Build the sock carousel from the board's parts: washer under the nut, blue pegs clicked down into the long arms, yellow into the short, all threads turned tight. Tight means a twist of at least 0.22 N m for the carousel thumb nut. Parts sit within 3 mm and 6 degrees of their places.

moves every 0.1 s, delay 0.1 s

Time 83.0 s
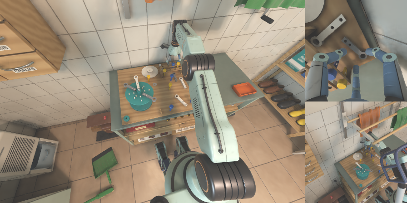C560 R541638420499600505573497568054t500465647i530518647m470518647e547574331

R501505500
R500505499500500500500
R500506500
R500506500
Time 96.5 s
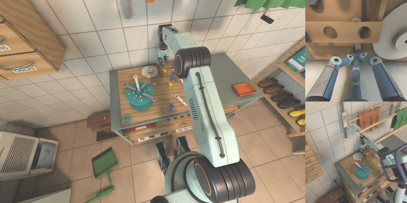C560 R520640420498599516404494528000t500493647i506504647m493504647e537565327

R500502504502501500500
hold
R499501501500500500500
hold
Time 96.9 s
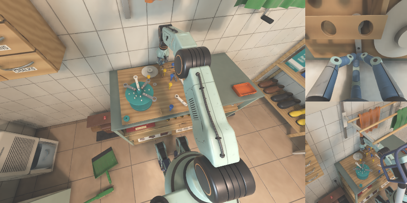C560 R520640421498599517404493529000t500493647i506504646m493504647e537565327

hold
hold
R500498500
R499496499
R493495498500500501500
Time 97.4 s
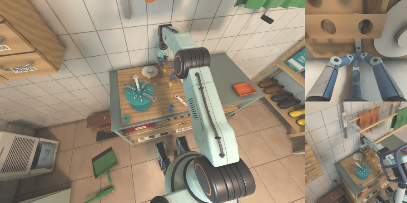C560 R520639421498599517404494529000t500493647i506504647m493504647e537565326

R486498495499500502500
R482501494
R482503494499500501500
R488506496
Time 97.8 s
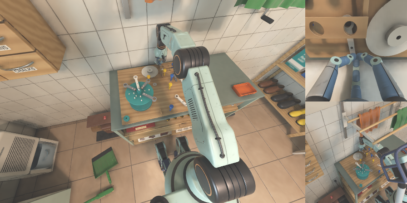C560 R513639419497599516405492529000t500493647i506504647m493504647e534564325

R496509498
R501508500
R503505500
R506502501
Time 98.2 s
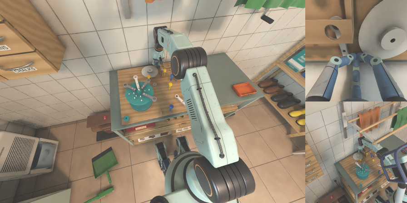C560 R512642418496599515405492529000t500493647i506504647m493504647e534565326

R510500503t500503498
R514501504
R516501503
R516500503t500504498
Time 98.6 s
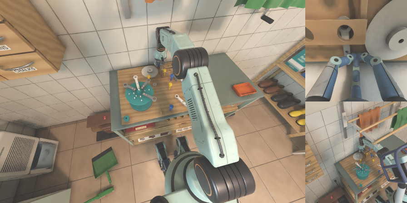C560 R517642419496599515405492529000t500493646i506504647m493504647e537565326

R515500504i495497497
R512500503
R510500502t500505498
R507500502i495497498
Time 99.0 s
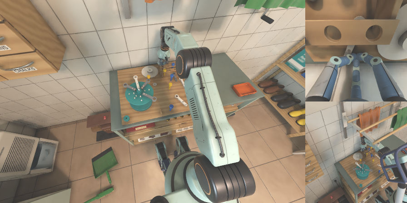C560 R522642421496599515405492529000t500493646i506504646m493504647e539565327

R505500501m505497497
R502497500
R500493500t500506498i494496497
R500490499499500499500i494496497
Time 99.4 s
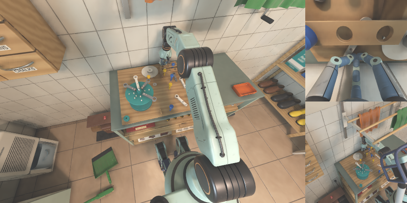C560 R524641421496599515405492529000t500493647i506504647m493504647e540565327

R501490497498500499500
R505492495496500499500
R508495493495500499500
R507498494495500499500
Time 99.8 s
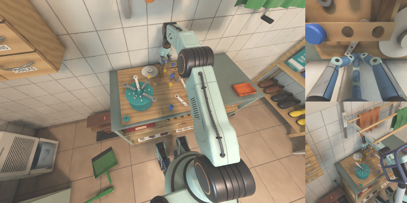C560 R526637419498599511405494529000t500494647i506505647m493504647e541565327

R505499496496500499500
hold
hold
Rt500505498i495496497
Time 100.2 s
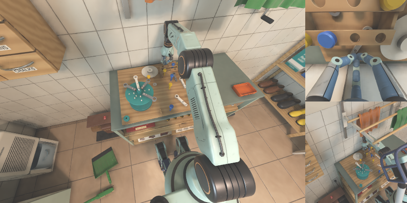C560 R528637418499600507404497529000t500494647i506505647m493504647e541567328

hold
Rt500504498i495497497
Rt500499498i500499498m501499498
Rt500489499i509504499m492504499
Rt500483500i514508500m487507500
Rt500485501i513508501m487507501
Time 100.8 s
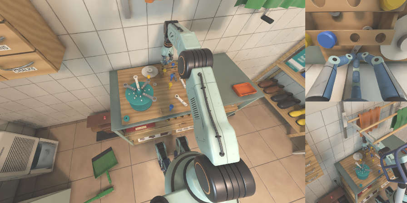C560 R528637418499600507404497529014t500484646i513507646m488507646e541567328

Rt500491500
Rt500497500i503501500
Rm499501500
R500501500499500500500
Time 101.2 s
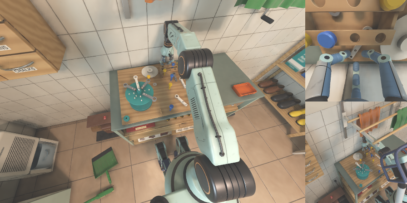C560 R527637418499600507404497529032t500476647i520512647m479512647e541567328

R500502499497500500500
R500505497495500499500
R500508497
R499510498
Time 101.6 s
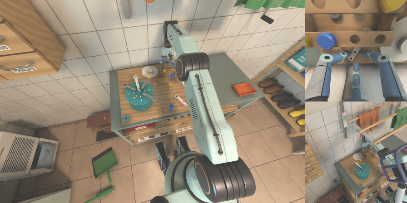C560 R528639417499600502404499530032t500476647i520512647m479512647e541573330

R500509499
R500509500
R500506500
hold
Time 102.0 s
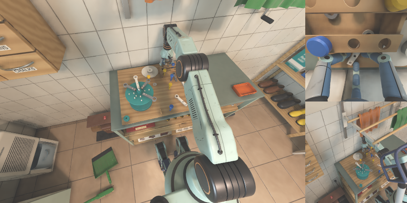C560 R527642416500600502404499530032t500476647i520512647m479512647e541573330

hold
Rt500506500i496498500m505497500
hold
Ri496497500m505497500
Rt500507499i495497500m505497500
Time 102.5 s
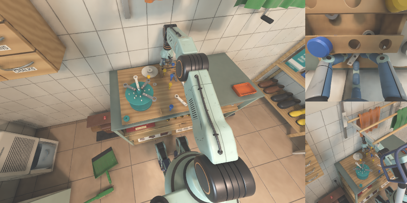C560 R528642416500600502404499530023t500479647i517510647m484509647e541573330

Rt500507499m505497500
Rt500504500i495497500m505497500
Rt500501499i495497499m501499499
Ri494496499
Ri494496499
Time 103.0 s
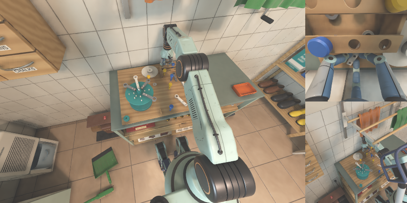C560 R528642416500600502404499530017t500480648i512508647m487508647e541573330

hold
Ri498499499
Rt500506498i495496497m505497498
Rt500509497i491494495m508495496
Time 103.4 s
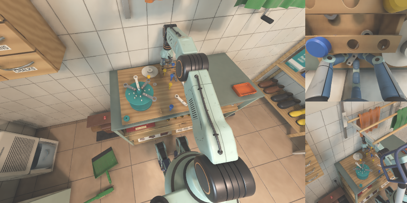C560 R527642416499600502404499530016t500480647i511507647m487508647e541573330

Ri491494495
R500501501t500508497i494494496m504496498
R500499501i495495496m504496498
R500495503501502500500
